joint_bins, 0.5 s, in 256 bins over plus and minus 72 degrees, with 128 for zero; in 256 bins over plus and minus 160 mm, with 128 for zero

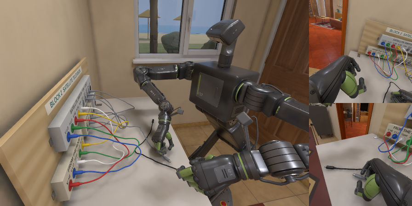R joints 88 24 -113 120 29 -46 116, 378 81 29, -17 47 -87, 95 32 -1, 10, tips 17 29 106, 18 65 108, 6 44 74, -10 40 66, -21 39 59. L joints 90 88 -87 110 117 -37 32, 470 300 212, 7 -77 -64, -100 -10 0, 10, tips 17 -29 106, 17 -65 108, 6 -44 74, -10 -40 66, -22 -39 60. Torso joints 376. Base. Camera 707 537 574, -43 -78 -45, -88 46 3

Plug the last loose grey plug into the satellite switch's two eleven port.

121 125 127 119 123 130 128 27 128 128 128 128 128 128 128 128 128 128 128 128 128 128 128 128 128 128 128 128 128 128 27 128 128 128 128 128 128 128 128 128 128 128 128 128 128 128 128 128 128 128
